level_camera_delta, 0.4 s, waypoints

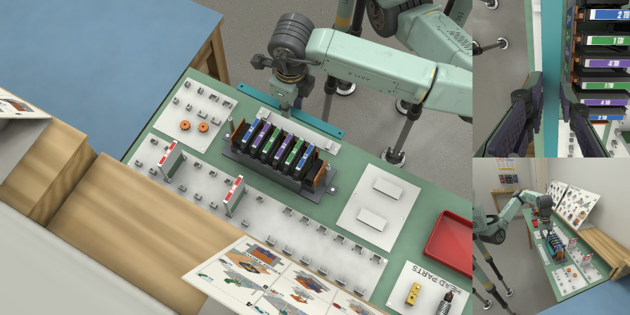R 29 1004 541, 0 100 0, -52 0 -86, 19. Base. Camera 1146, -8 92 39, 100 9 0

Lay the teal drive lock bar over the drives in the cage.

R474479432500500500481 B500500500
